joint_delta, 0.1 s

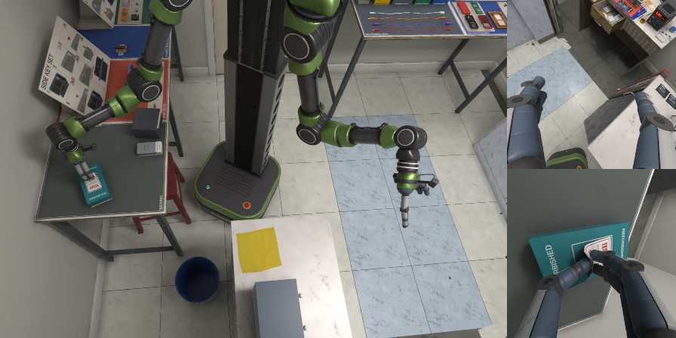R joints 27 21 67 -10 -90 -81, 564 -413 66, 29 40 -87, 51 70 50, 0, tips 0 -6 144, 12 6 146, -12 6 146. L joints 82 12 118 46 -91 89, 252 739 346, 20 61 -77, 97 -23 7, 126, tips 0 75 145, 12 -74 147, -12 -74 147. Torso joints 779. Base. Camera 856 377 1332, -44 -14 -89, -43 90 6

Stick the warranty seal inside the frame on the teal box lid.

R451513495408460542500t500498500i500501500m500501500 L499500499499500500500 B500500500
